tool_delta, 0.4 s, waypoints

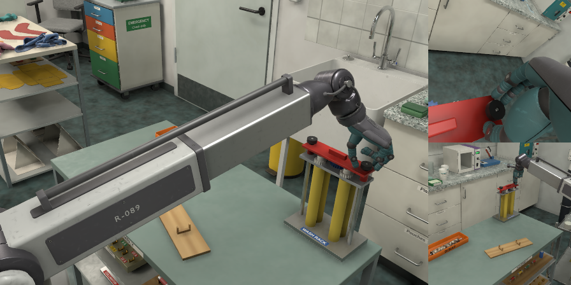R 377 545 879, 0 100 0, 100 0 -10, 33, tips 14 23 122, 24 72 123, 6 72 123, -8 29 70, -17 31 61. Base. Camera 818, 1 49 87, 100 -2 0

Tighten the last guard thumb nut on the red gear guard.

R499501501499500405499t501500500i500499500m500501500r500502506l500500508 B500500500
